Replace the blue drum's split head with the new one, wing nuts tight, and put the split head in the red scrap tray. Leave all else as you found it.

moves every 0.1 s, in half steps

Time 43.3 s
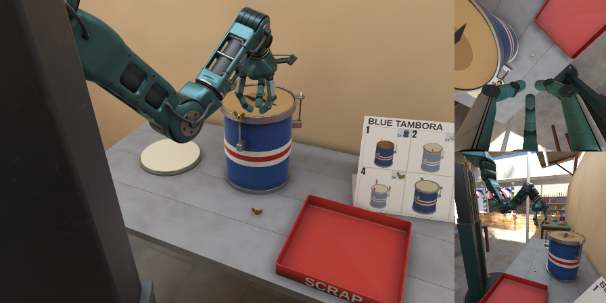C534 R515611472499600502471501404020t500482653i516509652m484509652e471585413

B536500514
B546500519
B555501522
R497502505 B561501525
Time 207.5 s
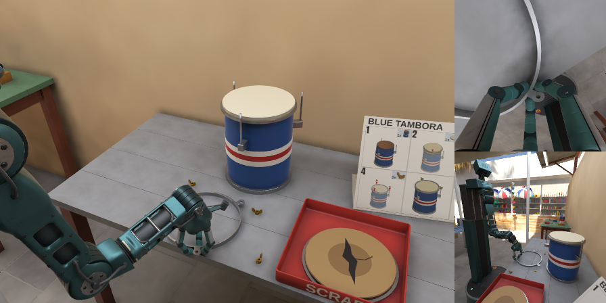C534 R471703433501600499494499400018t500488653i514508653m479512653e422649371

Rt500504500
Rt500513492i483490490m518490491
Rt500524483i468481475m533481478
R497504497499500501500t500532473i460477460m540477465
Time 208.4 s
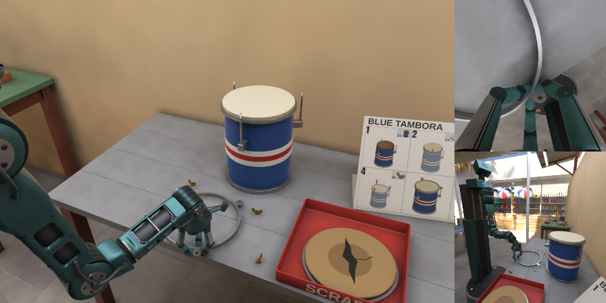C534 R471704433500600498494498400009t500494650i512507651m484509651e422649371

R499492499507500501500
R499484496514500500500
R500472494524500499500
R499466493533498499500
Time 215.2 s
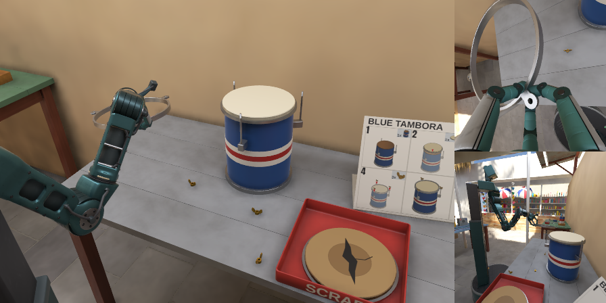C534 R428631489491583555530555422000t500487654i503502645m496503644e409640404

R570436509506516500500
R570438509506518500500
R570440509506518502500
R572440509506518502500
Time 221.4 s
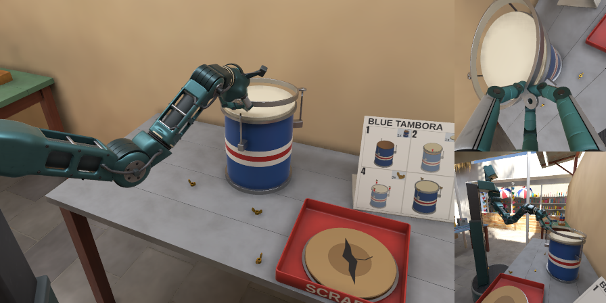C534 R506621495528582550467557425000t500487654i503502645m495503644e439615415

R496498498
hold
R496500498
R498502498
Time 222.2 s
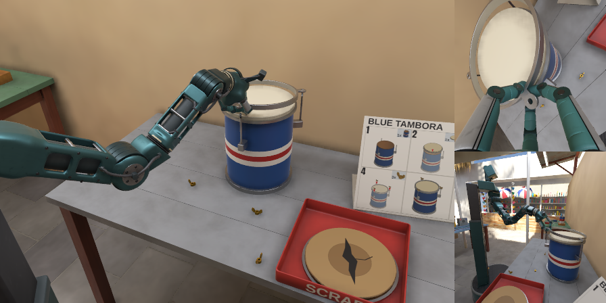C534 R506624495528581551467558425000t500487653i503502645m495503644e438616414

R500502498
R500500498502500498500
hold
hold
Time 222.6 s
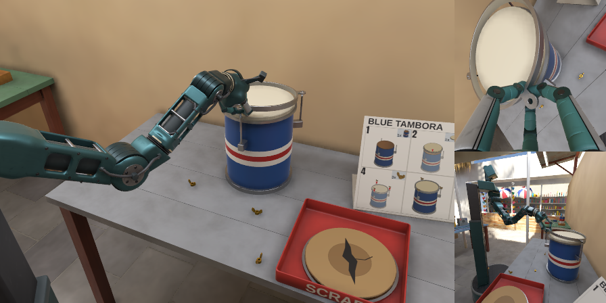C534 R506625495528582550468558425000t500487654i503502645m495503644e438616414

hold
hold
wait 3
R496502498506500498500
R496508498508500498500
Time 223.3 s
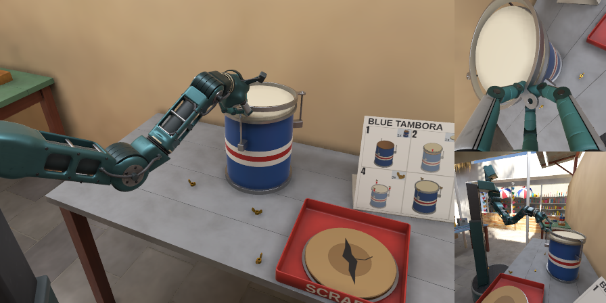C534 R506626495528581551468558425000t500487654i503502645m495503644e438617414

R496510498508500496500
R498508496508500496500
R498506496508500496500
R498506496
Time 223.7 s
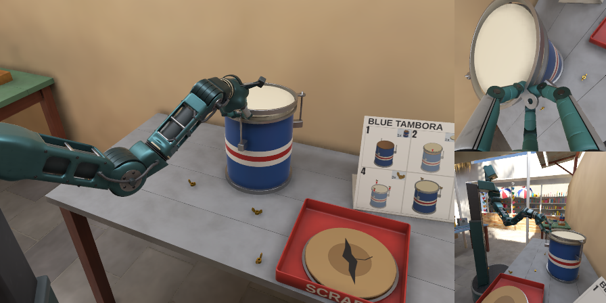C534 R506628495530579553468561427000t500487654i503502645m495503644e436619413

R498506496506500498500
R498506496506500498500
R498506496506500498500
R496504496506500496500
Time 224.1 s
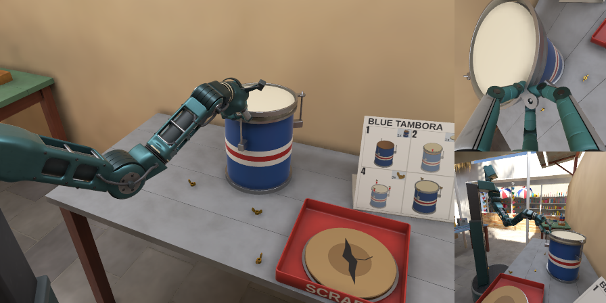C534 R506630495530578554469562428000t500487654i503502645m496502644e436620412

hold
hold
R498498496504500500500
hold
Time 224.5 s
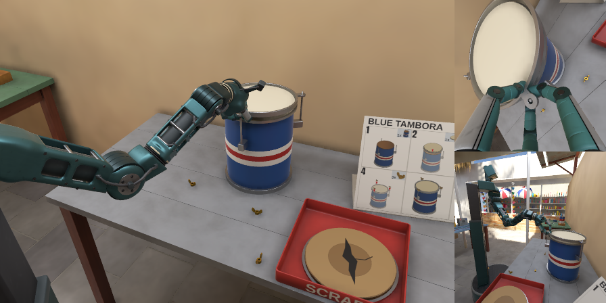C534 R506630495530578555469562428000t500487654i503502645m496502644e435621412

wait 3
R496498494
hold
hold
R498494496504500498500
hold
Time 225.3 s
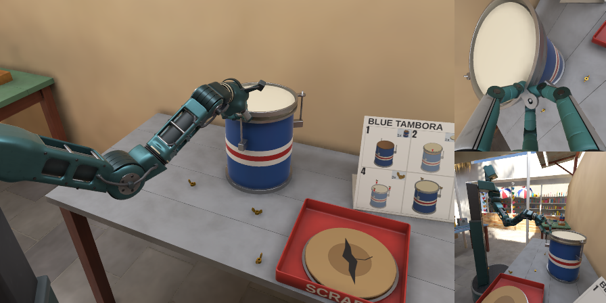C534 R506630495530578555469562428000t500487654i503501645m496502644e435621412

hold
hold
R498494496
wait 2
Ri473485474m522487479
Ri475485474m521488479
R498498498500500500500t500535474i477486477m519489482
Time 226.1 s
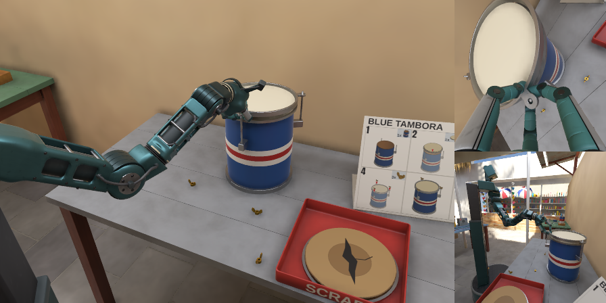C534 R506630496530578554469562428000t500487654i503502645m496502644e436620412

Rt500523486i489493492m509495494
Rt500503496i508505504m492505505
Rt500495499i517510508m484509509
Rt500495499i520512509
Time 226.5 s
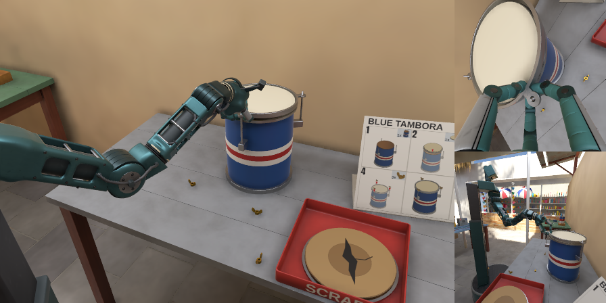C534 R506630496530579554468562428008t500485653i509505648m491505647e436620413

R498498496t500495499i515509506m488507506
Rt500495500i509505503m494504502
Ri502501500m498501500
Rt500495501i501500499m497502500
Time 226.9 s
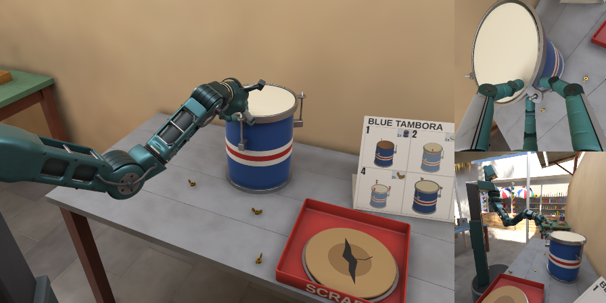C534 R506630495530578555469562428033t500478652i524514654m479512653e436620412

R498502498i499499499m498501500
R498502496t500495500i502501499m497502500
R498498496i501501500
R498492498
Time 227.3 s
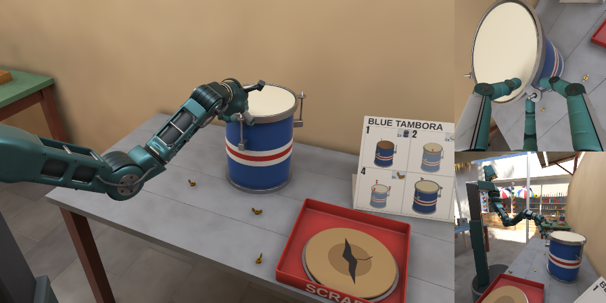C534 R506630495530578555469562428039t500473653i524514653m476514653e435621412

R498486500
R498478498
R498470496i499500500m501500500
R498462492
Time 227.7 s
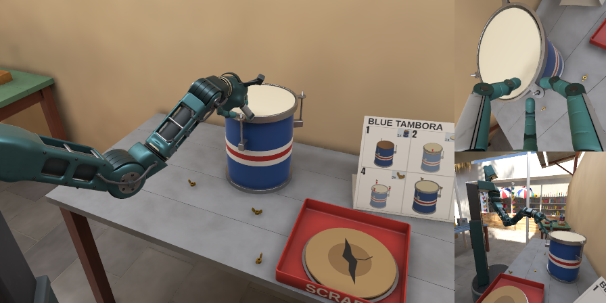C534 R505624494531578555469562428039t500472652i524514653m476514653e436620412

R496460490
R494462490
R496470492
R498480496
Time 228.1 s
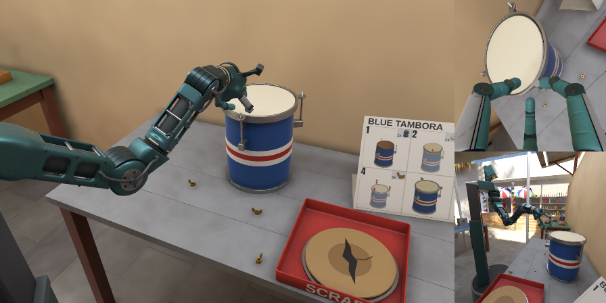C534 R505617492530578555469562428039t500472652i524514653m476514652e437618413

hold
R498498500
hold
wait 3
R500502502
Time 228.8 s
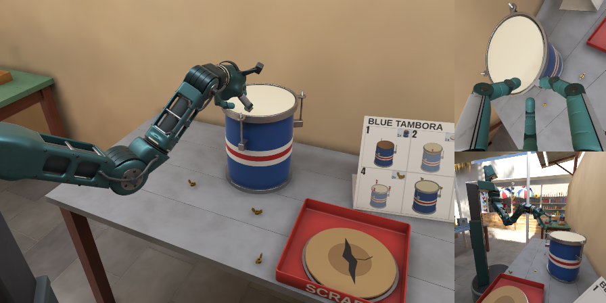C534 R504617492530578555469562428039t500472652i524514653m476514652e438618413

hold
hold
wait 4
R500496500
R500484500e500482500
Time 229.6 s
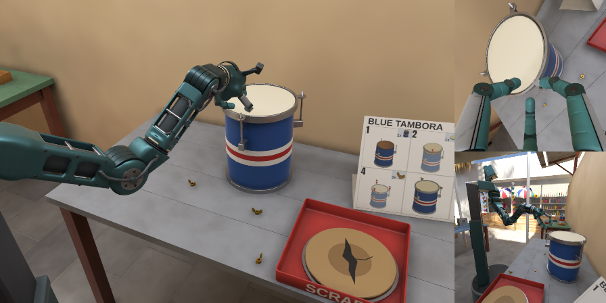C534 R504617492530578555469562428039t500472652i524514653m476514652e438618413

R500466500e500464500
R500452500e502454500
R500446498e504452502
R500448500e502454502
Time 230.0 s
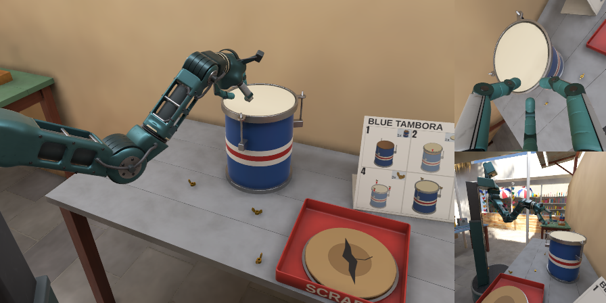C534 R505607492530578555469562428039t500472652i524514653m476514652e438609413

R500456500e500456500
R498458500e500456500
R500464500e498460498
R500476500e496468498
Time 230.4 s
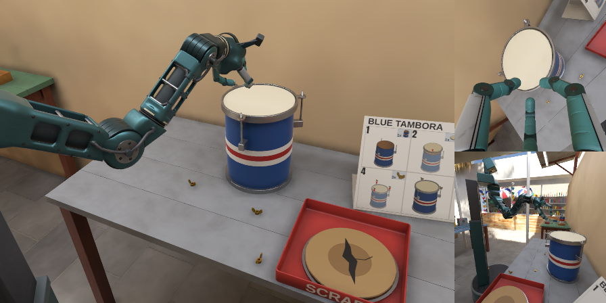C534 R505598492530578555469562428039t500472652i524514653m476514652e438599413

hold
hold
hold
hold
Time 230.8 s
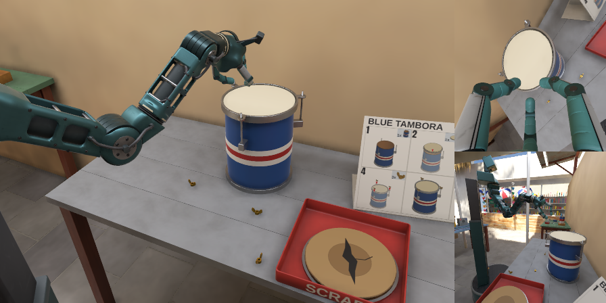C534 R505597492530578555469562428039t500472652i524514653m476514652e438598413

hold
B501500498
B503500489
B506500475
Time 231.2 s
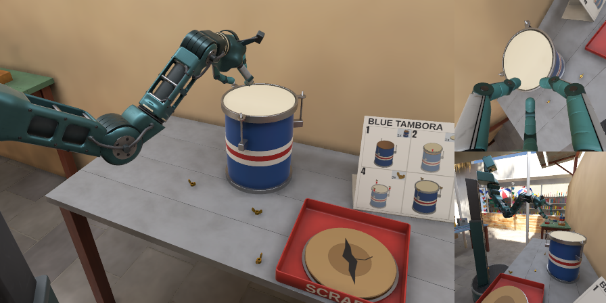C534 R505597492530578555469562428039t500472652i524514653m476514652e438598413

R502500500 B510500459
B514499446
R502502500 B517499434
B519499425
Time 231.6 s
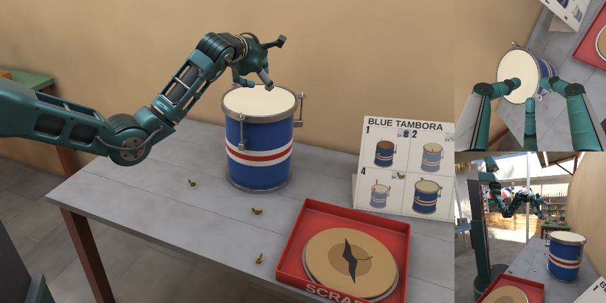C534 R521597481538578550459562433039t500472652i524514653m476514652e444598412

R502500498 B520498418
B521498413
B522498413
B522498415
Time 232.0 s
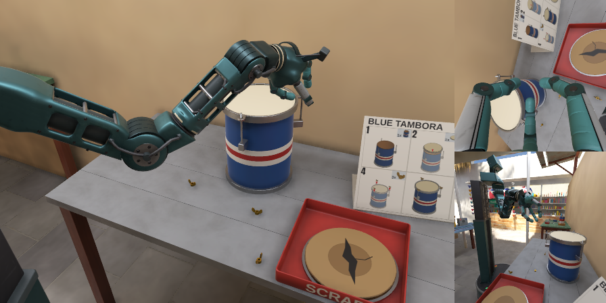C534 R545597457548578541446562444039t500472652i524514653m476514652e454598406

B520498419
B518498428
B516498439
B513498452
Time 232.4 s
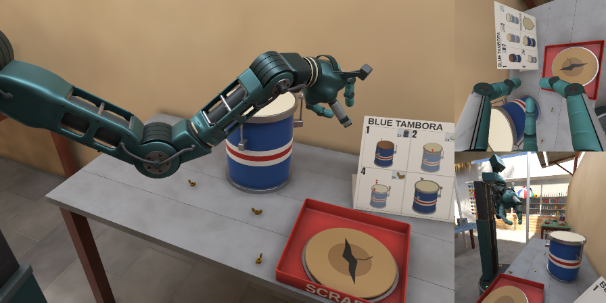C534 R561597432555578530436562456039t500472652i524514653m476514652e462598400

R498498501 B509499465
R498500504 B505499481
hold
R497498502
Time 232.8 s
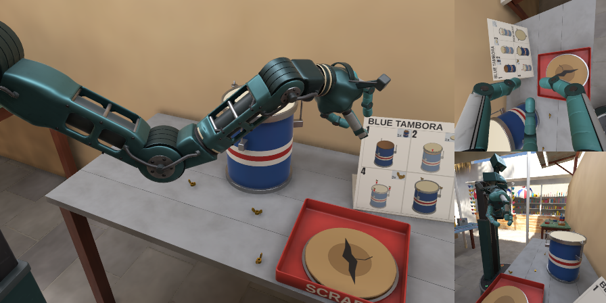C534 R566597422557578526433562460039t500472652i524514653m476514652e465598397

hold
hold
hold
hold
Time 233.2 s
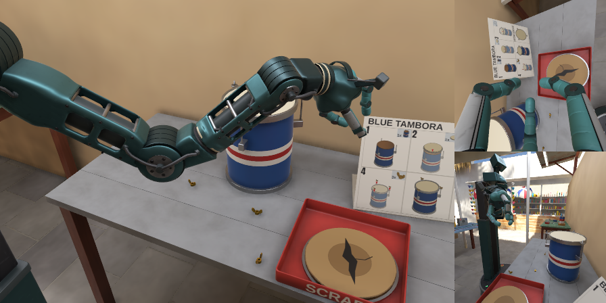C534 R565597423557578527433562460039t500472652i524514653m476514652e465598398

hold
hold
R496524501498500504500t500502500i498499500m502499500 B500500500
R491552502497500510500t500504499i494497498m505497498
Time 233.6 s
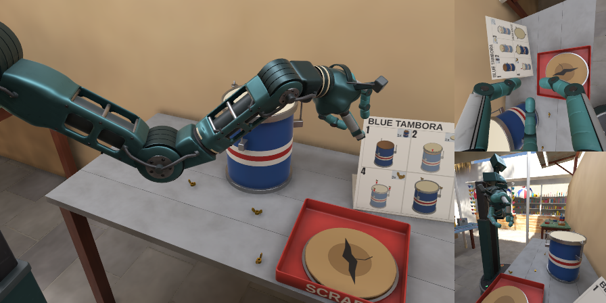C534 R565601423555579526431561460037t500473652i523513653m477513652e464598398

R484582502495502514500t500502500i499499500m502499500
R477604502493502518500
R470614502493500520500
R466612500493500520500
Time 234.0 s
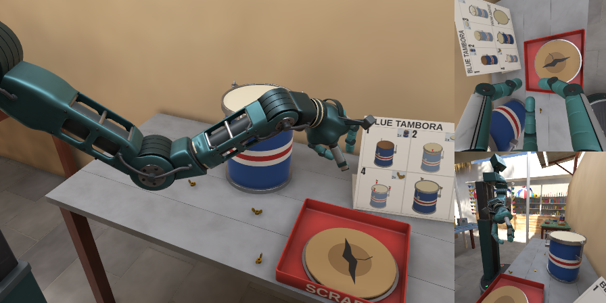C534 R559623423544587522424549458034t500475652i522513653m478512652e459604399

R462610498491500519500
R457608499491500519500
R453608500490500520500
R452604498490500520500
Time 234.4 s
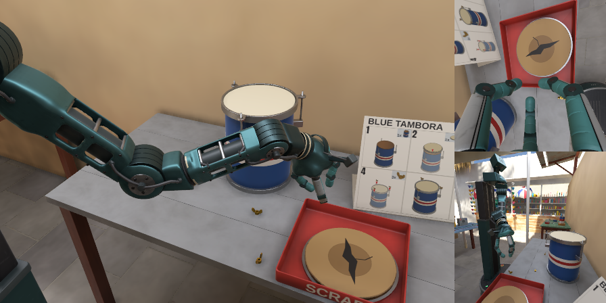C534 R551643423533593516419537455034t500475652i522513653m478513652e453610400

R446604497491500519500
R442602495491498519500
R438600493491498519500
R435596493491498519500
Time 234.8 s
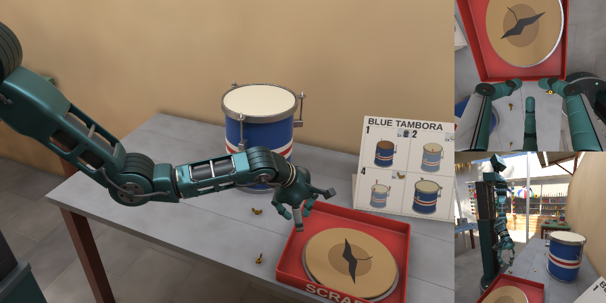C534 R538666422519598510415522452034t500475652i522513653m478513652e447615400

R431594494489498518500
R430590492489498518500
R431580491492498516500
R441566491493496515500
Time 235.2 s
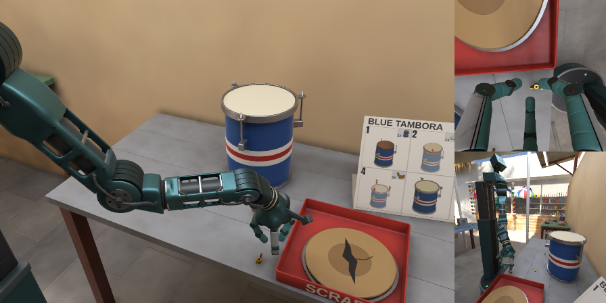C534 R521687420505600503414506450034t500475652i522513653m478513652e439619400

R452550493494496512500
R469534495496498508500
R483518497
hold
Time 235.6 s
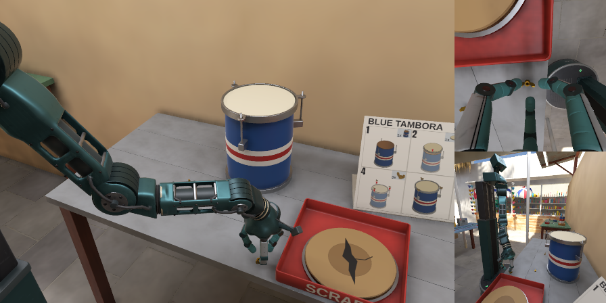C534 R515693419500600500414500448034t500475652i522513653m478513652e437621400

hold
hold
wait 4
R497514510500502500500
R493528518500506500500
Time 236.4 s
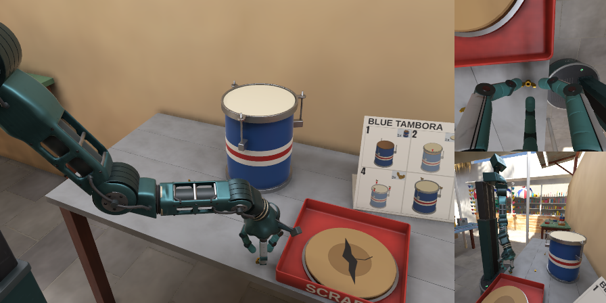C534 R515695420500600500414500449034t500475652i522513653m478513652e437621401

R490540517
R494542509
R498534504500502500500
R500520500
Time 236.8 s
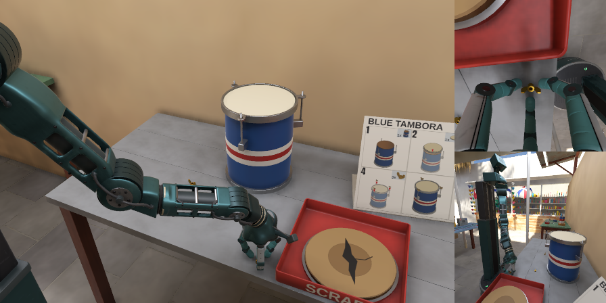C534 R514702422500600500413500451034t500475652i522513653m478513652e439620402

R500510500
hold
hold
Rt500503500i498499500m502499500
Rt500505500i496498500m504498500
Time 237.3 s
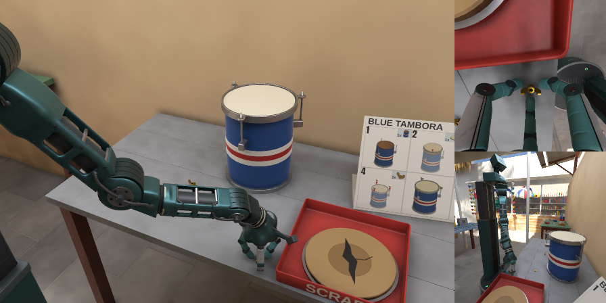C534 R514703422500600500413500452033t500475652i522512652m479512652e439619402

hold
Rt500505500i496498500m504498500
Rt500505500i496498500m504498500
Rt500505500i496498500m504498500
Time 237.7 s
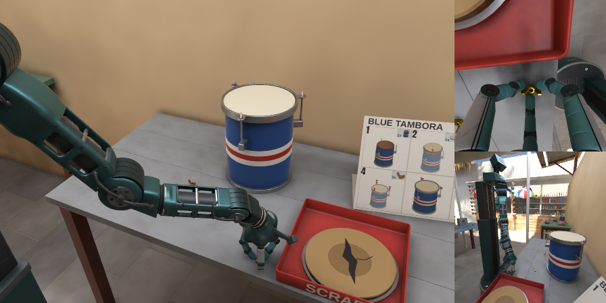C534 R514703422500600500413500452024t500481652i518510652m482510652e439619402

Rt500505500i496498500m504498500
Rt500505500i496498500m504498500
Rt500505500i496498500m504498500
Rt500505500i496498500m504497500
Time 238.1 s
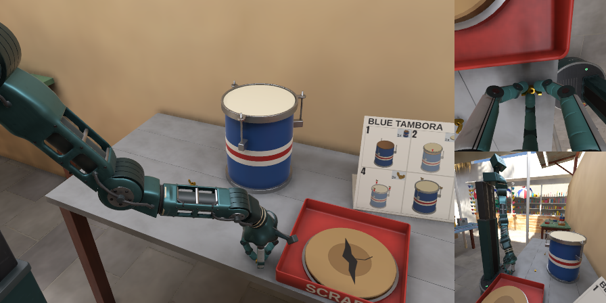C534 R514703422500600500413500452014t500487653i514508653m486508653e439619402

Rt500501500i495497500m500500499
R497504500t500499500i497498500
Rt500504498i495497497m506497497
Rt500508497i492495495m511494496
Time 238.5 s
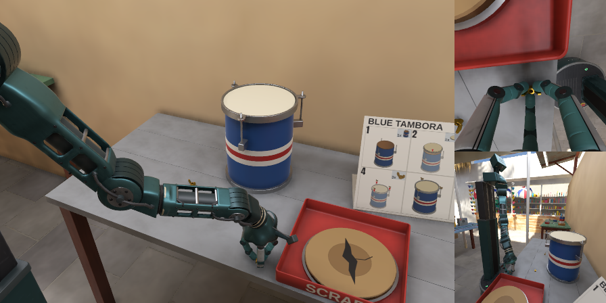C534 R514703421500600500413500452011t500488653i512507653m486508652e439619402

Rt500510495i489494493m514492494
hold
hold
Rt500507496
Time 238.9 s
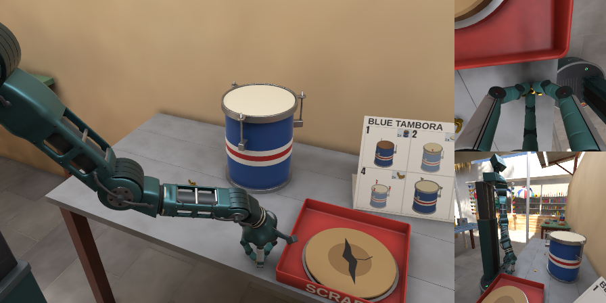C534 R514703422500600500413500452008t500491652i511507652m487507652e439619402

hold
R500500500
R500486500
R498468501498498501500
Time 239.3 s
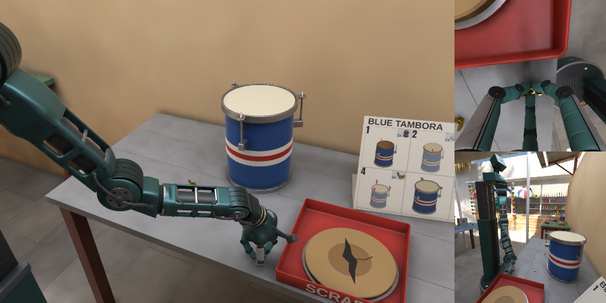C534 R514702422500600500413500452008t500491652i511506652m487507653e439620402

R499442508497494500500
R498422521497488502500
R502410546499478508500t500507497m513494493
R507408567502470513500m513494493
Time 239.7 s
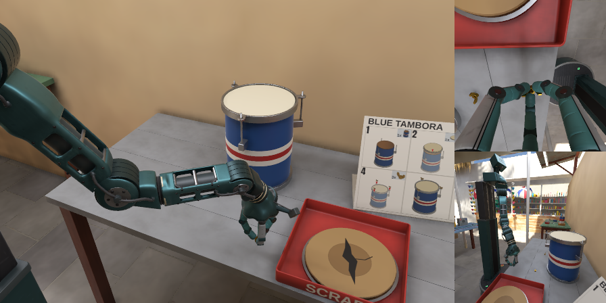C534 R514684429496600499419496441008t500490652i511506652m487507653e437620403

R512406573508470514500m513494492
R510404572512472513500m513494492
R507400567514474512500m513494493
R504398566514472512500m513494493
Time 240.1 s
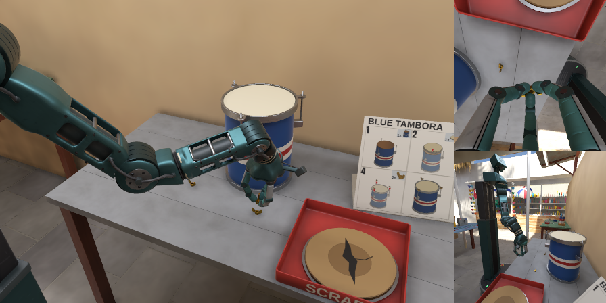C534 R516664444487599505434495425008t500490652i511506652m487507652e447613409

R502398563513470511500m513494493
R499398563513466508500i490495495m513494493
R497398564511462505500m514494493
R493400565508460501500m514494493
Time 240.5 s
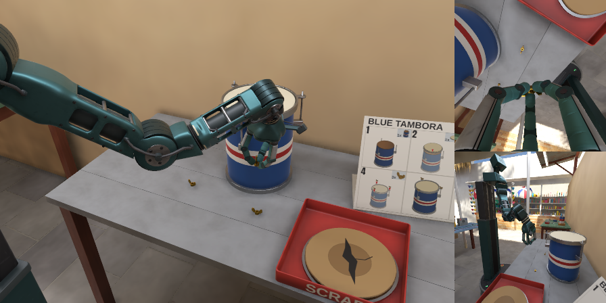C534 R515642458481598508456499410008t500490652i511507652m487507652e457603415

R488402568506456498500i489494494m514494493
R483406575505450494500i489494494m514495493
R480416584503444488500m514495493
R476428592500440483500m514495493
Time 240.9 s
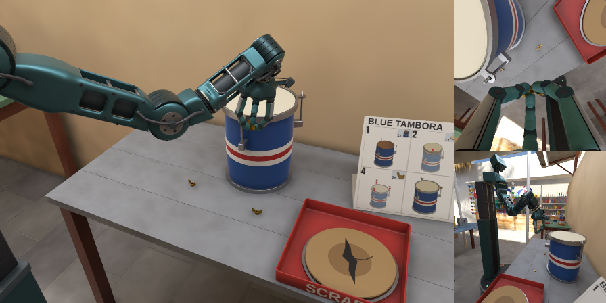C534 R511623474485599504493503400008t500490652i511507652m487507652e463591425

R475448591499444481500m514495493
R474466583499452481500m514495493
R480482564498464484500m514495493
R486490545499476488500m514495493
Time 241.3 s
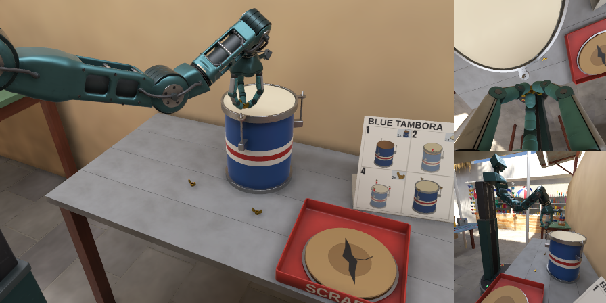C534 R507616490498600500526500403008t500490652i511507652m487507652e462581438

R492496523500488493500m514495493
Rm514495493
Rm514495493
Rm514495493
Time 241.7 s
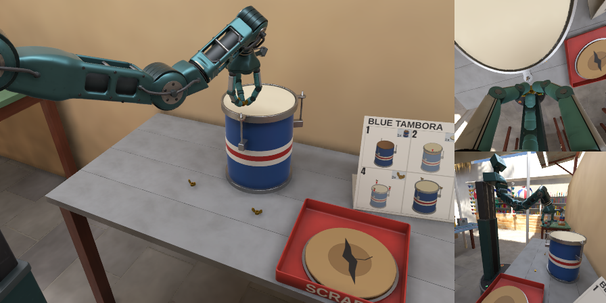C534 R506616492500600499529499404008t500490652i511507652m487507652e461581440

Rm514495493
Rm514495493
Rm514495493
Rm515495493
Rt501507497m515495493
Rt501507497m515495493
Ri490495495m515496493
